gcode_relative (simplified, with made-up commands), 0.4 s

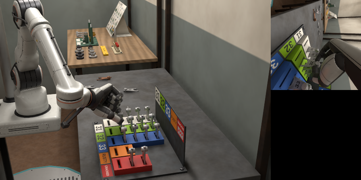R 449 -351 87, 77 0 -63, 4 100 4, 7, tips 26 46 155, 25 85 157, 9 64 88, -15 62 79, -32 60 72. Base. Camera 290 -1461 665, 17 91 -38, 98 -20 -2

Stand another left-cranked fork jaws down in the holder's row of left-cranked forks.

G91 G1 X0.3 Y-0.2 Z-9.5 A0.0 B0.0 C0.0 S0.0
M100 (thumb) -0.4 5.0 -2.0
M100 (index) 1.2 -4.8 -2.9
